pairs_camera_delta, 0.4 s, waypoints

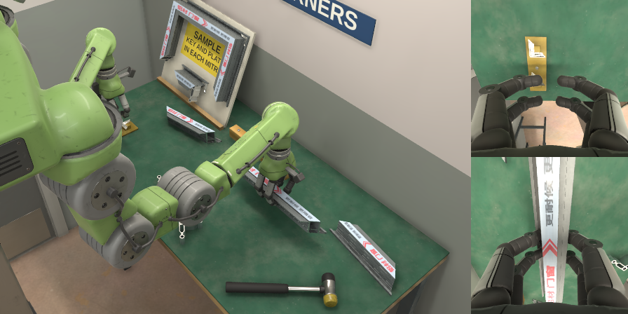R 105 99 1415, 1 73 68, -77 44 -47, 14, tips 19 -14 146, 18 16 146, -18 16 146, -18 -15 146. L -370 -127 1637, 0 74 67, 63 52 -57, 20, tips 18 18 131, 18 -18 130, -18 -18 130, -18 18 130. Base. Camera 1119, 0 -73 -68

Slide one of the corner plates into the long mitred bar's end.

R: position x=-1 y=+2 z=+3 grip=-13 thumb thumb_x=+0 thumb_y=+26 thumb_z=-14 index index_x=+0 index_y=-38 index_z=-23 middle middle_x=+0 middle_y=-38 middle_z=-22 ring ring_x=+0 ring_y=+35 ring_z=-21 | L: position x=+1 y=-6 z=+65 rotation rx=+0.5 ry=-0.4 rz=-0.3 grip=+1 thumb thumb_x=+0 thumb_y=+0 thumb_z=-1 index index_x=+0 index_y=-1 index_z=+0 middle middle_x=+0 middle_y=-1 middle_z=+0 ring ring_x=+0 ring_y=+1 ring_z=+0 | base forward=+0 left=+0 turn_left=+0.0
